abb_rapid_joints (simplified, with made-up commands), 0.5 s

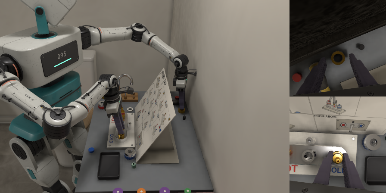R joints 73 5 -88 102 63 -89 71, 384 71 76, 18 8 -98, 42 -91 0, 24. L joints 89 58 -107 72 -89 66 -150, 547 454 53, 13 3 -99, 26 -96 0, 58. Torso joints 382. Base. Camera 894 -699 840, -38 75 -53, 88 47 3
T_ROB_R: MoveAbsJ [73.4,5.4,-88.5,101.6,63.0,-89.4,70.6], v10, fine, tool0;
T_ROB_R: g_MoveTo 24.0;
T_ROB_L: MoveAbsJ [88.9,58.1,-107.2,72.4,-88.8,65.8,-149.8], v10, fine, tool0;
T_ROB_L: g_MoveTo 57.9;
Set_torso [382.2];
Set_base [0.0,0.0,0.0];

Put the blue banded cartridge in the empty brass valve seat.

T_ROB_R: MoveAbsJ [76.4,10.1,-90.2,99.6,73.4,-79.2,15.1], v40, fine, tool0;
T_ROB_R: g_MoveTo 18.0;
T_ROB_L: MoveAbsJ [89.0,58.1,-107.2,72.4,-88.8,65.8,-149.8], v10, fine, tool0;
